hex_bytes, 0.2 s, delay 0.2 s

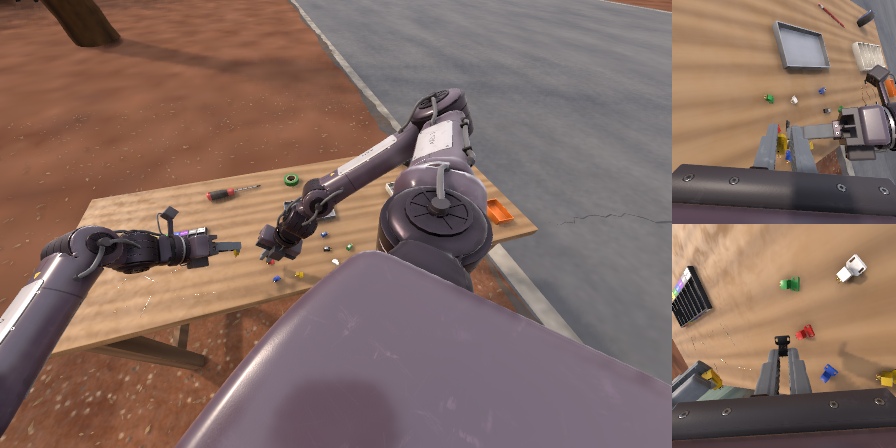R -205 588 328, -59 81 0, 81 58 -8, 10. L -279 526 325, 56 67 49, 81 -56 -15, 14. Camera 1446, 0 79 61, 100 0 0

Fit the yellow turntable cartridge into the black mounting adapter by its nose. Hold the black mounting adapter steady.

79573F8A9867807638FFF80A76F8EB77084E7C5FFF
